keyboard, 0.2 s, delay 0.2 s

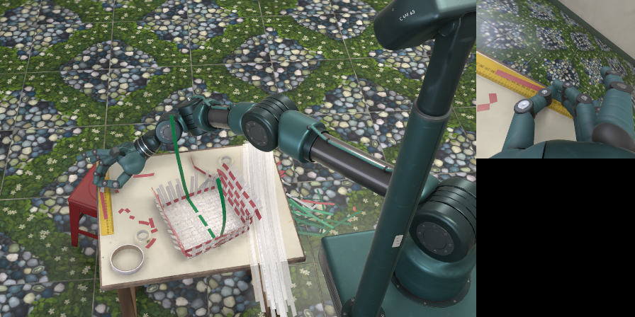R -350 1302 1136, -78 57 -27, -53 -36 77, 0, tips 0 -6 144, 35 78 145, 12 2 147, -12 0 146, -35 78 145. Camera 1339, 1 73 69, 100 -2 0

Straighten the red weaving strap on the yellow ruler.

> f2 w1 i1 q1 ring 0 -1 0
